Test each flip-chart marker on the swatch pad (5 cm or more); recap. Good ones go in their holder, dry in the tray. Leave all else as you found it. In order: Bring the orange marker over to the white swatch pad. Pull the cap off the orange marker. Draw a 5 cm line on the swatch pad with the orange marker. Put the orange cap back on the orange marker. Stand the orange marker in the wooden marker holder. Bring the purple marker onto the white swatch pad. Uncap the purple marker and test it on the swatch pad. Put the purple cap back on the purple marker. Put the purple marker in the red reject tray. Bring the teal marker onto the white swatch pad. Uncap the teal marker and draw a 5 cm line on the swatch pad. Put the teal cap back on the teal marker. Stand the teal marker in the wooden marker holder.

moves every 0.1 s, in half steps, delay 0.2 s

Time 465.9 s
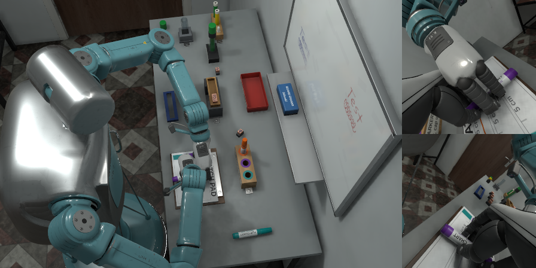C559 R477824403500600504484496599014t516530625i521557626m504560626e473781307 L490825406502600497475504597014t515468625i521439625m504439625e455765495

R500496500t500498500i500502500m500502500
R500480500t500498500i500502500m500503500
R502462494t500495500i500507500m500506500 L502498501
R505452468t500494499i500511499m500507500 L502480504500498500500
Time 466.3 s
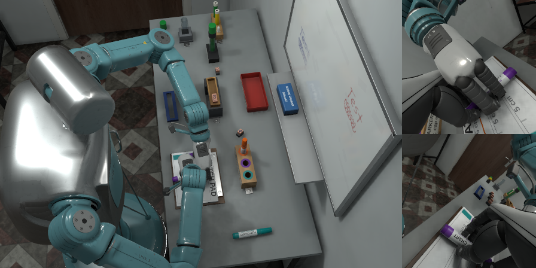C559 R477824403500600504484496599019t516527625i521560627m503562626e473781307 L490825406501600497475504597012t515467624i521439625m504440626e455765495

R509452441t500497500i500509499 L506460512500494500500e500474516
R524458425501500496500t499501500i500505499 L520452536500482497500
R541464420503502490500i500501500 L533456562498472493500
R557470428507502482500m501500500 L538468577496466492500
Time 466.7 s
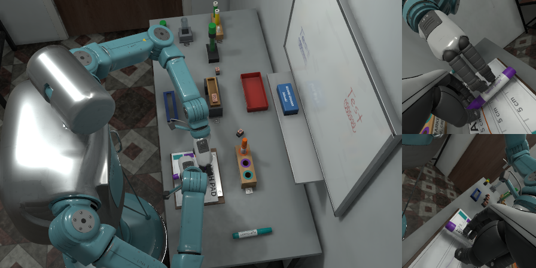C559 R478814395500600504484496599032t516522625i521569626m503569626e474777301 L491819408502600497472504596012t515467624i521439625m504440626e455762497

R571472437507502478500 L540480578498464493500
R579476440507502478500 L540490578498464493500
R580480441508502481500 L540496578498464493500
R582486442508502486500 L540498578496464492500
